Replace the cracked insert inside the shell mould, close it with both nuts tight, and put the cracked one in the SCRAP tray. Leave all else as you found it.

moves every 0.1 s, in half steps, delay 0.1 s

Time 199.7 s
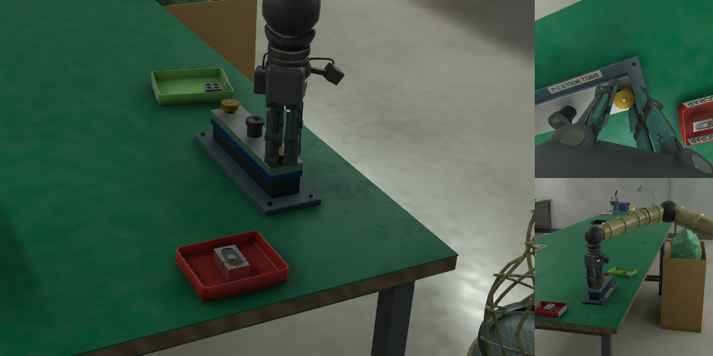C528 R514656564499600500475499403028e541578679

R502500500500598500500
R502500500500588500500
R502500500502576500500
R502500502500564500500
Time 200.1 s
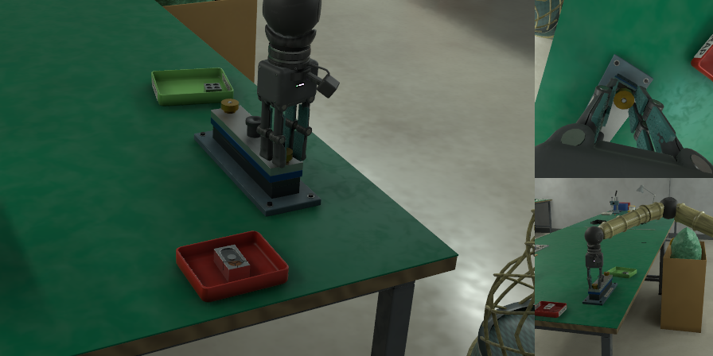C528 R514656564499600500416500445030e543572677

R500500502500546500500
R502500502500522498500
hold
hold
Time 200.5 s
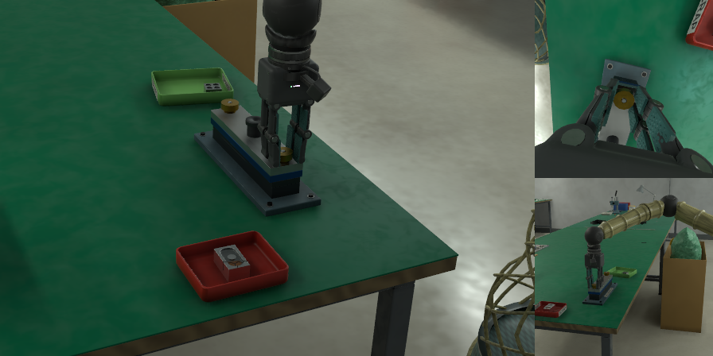C528 R514656564499600499408499462029e544570677

R502500502502504500518
hold
hold
R500496500500504498500
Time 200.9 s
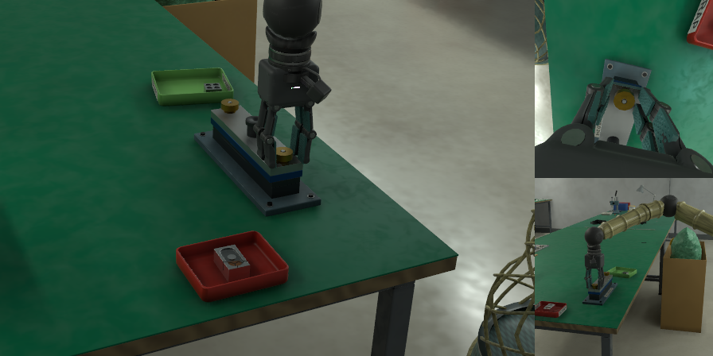C528 R514656565499600500407499463047e544570677

hold
hold
hold
hold
R500470500500496500504
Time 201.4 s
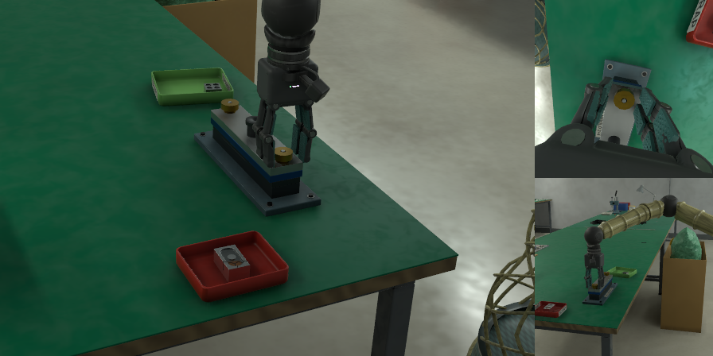C528 R514656564500600500407500464047e544570677

R502440502500484500534
R511416507500450500500
R521412516500416500537e507486532
R541422531500398500500e504494550
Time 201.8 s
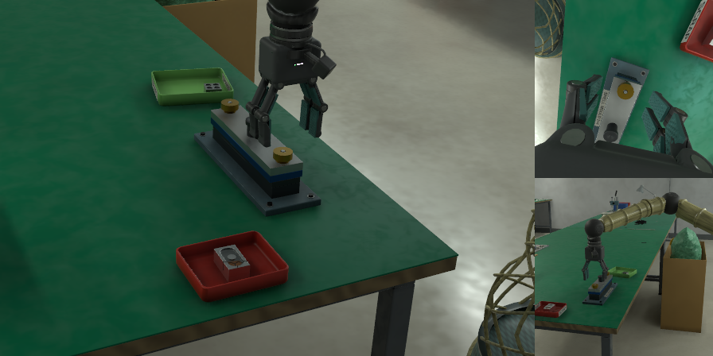C528 R515642566500600500420500441085e546566681

R556438544500398500520
R555456542500416500500
R543470531500438500500
R523486516502466498500
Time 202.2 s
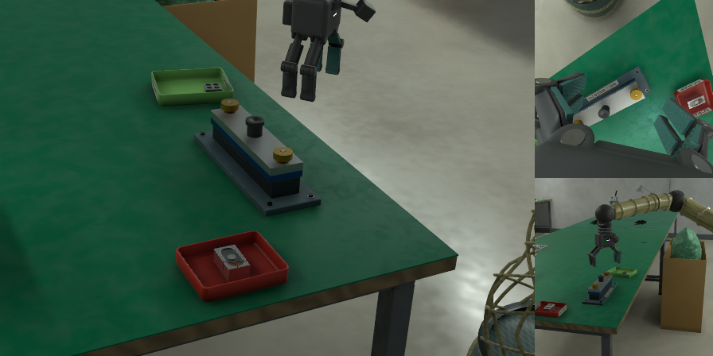C528 R525630573499600499470499405112e547564691

R508496505
hold
R500502500500500500500
R500500500
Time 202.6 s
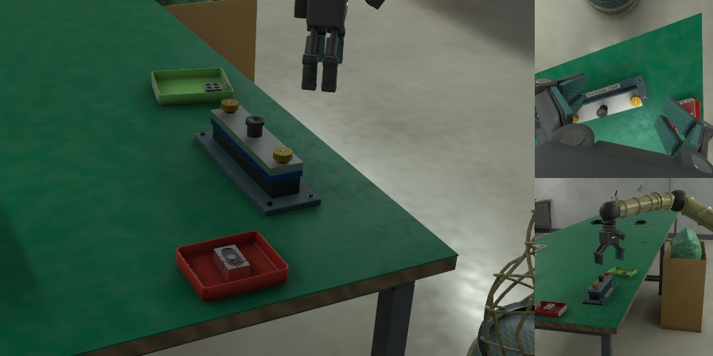C528 R528629575500600500485500401112e547564693

hold
hold
hold
hold
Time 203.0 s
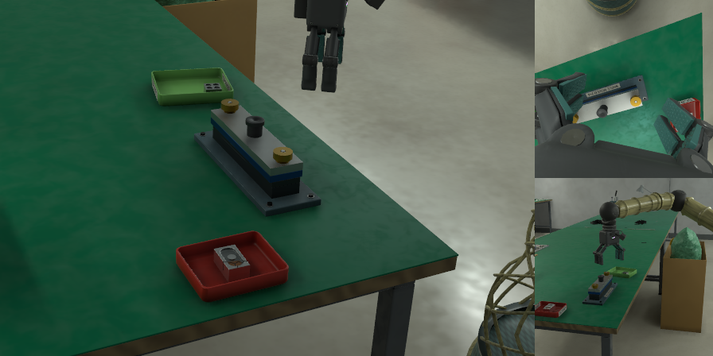C528 R528629575500600500485500401112e547564693

hold
hold
hold
hold
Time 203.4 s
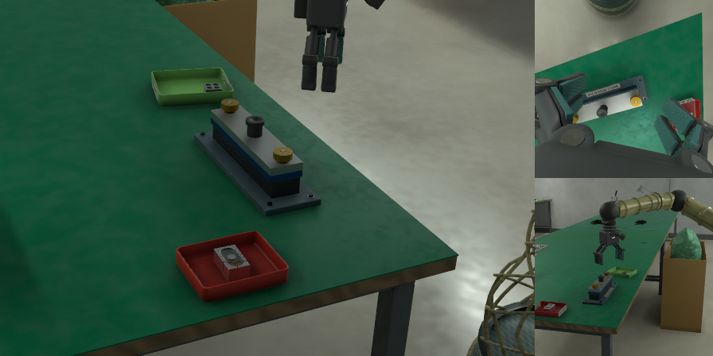C528 R528629575500600500485500401112e547564693

done
